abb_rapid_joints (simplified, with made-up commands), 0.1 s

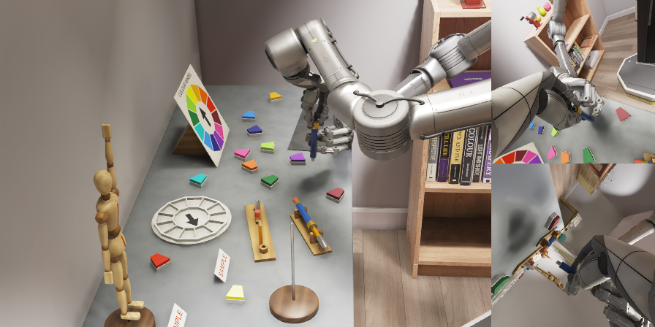R joints 35 37 -60 83 -13 35 -34, 641 9 118, 73 68 5, -68 73 -3, 1, tips 18 39 122, 19 66 124, 7 48 72, -11 45 64. L joints 71 33 -55 86 102 -81 -56, 637 6 184, 7 4 -100, 48 88 7, 11, tips 16 -37 134, 26 -65 135, 7 -62 135, -11 -46 60. Torso joints 762. Base. Camera 400 1544 1025, 22 -82 -52, -97 -23 -5
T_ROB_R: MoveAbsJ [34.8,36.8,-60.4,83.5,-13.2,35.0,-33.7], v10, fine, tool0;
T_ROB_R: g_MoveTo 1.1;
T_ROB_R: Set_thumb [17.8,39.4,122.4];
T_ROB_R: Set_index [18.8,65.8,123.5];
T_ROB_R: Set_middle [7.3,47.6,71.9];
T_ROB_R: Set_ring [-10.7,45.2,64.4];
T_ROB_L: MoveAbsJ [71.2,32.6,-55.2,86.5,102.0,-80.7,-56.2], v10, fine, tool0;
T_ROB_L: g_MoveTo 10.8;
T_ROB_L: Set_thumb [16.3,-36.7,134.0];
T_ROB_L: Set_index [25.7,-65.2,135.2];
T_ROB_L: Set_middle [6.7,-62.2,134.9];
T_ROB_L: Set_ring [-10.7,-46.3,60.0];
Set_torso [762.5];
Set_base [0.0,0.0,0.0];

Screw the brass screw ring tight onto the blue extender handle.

T_ROB_R: g_MoveTo 1.5;
T_ROB_R: Set_thumb [17.8,38.4,122.4];
T_ROB_R: Set_index [18.9,66.8,123.5];
T_ROB_R: Set_middle [7.3,47.6,72.0];
T_ROB_R: Set_ring [-10.6,45.1,64.5];
T_ROB_L: g_MoveTo 0.0;
T_ROB_L: Set_thumb [12.3,-46.7,130.9];
T_ROB_L: Set_index [24.7,-60.1,133.3];
T_ROB_L: Set_middle [6.6,-57.2,132.8];
T_ROB_L: Set_ring [-10.7,-45.5,60.7];
